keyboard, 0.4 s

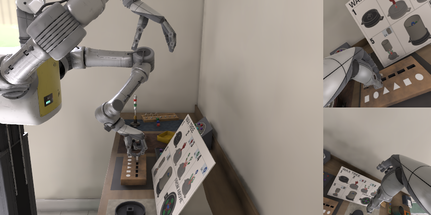R -27 110 995, 0 100 0, 100 0 -6, 104, tips 9 -10 133, 25 112 135, 7 113 135, -11 113 131. L -94 599 1158, 11 99 -8, -99 10 -14, 0, tips 18 -43 123, 19 -60 124, 7 -47 76, -11 -44 67. Base. Camera 1468, 1 31 95, 100 -2 0

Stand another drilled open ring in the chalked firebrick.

L> d1 f1 w3
